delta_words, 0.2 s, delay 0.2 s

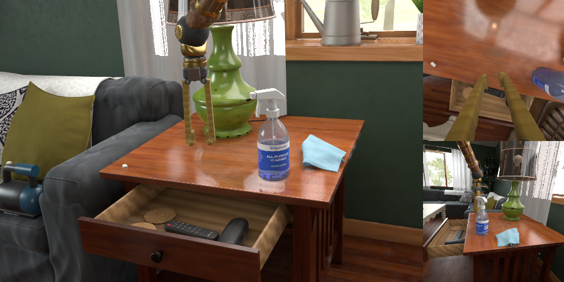R -63 443 1309, 0 100 0, 100 0 -6, 35. Camera 1188, -2 33 94, 100 7 0

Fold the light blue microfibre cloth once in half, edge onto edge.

R right 90 up 7 away 52 ccw 10
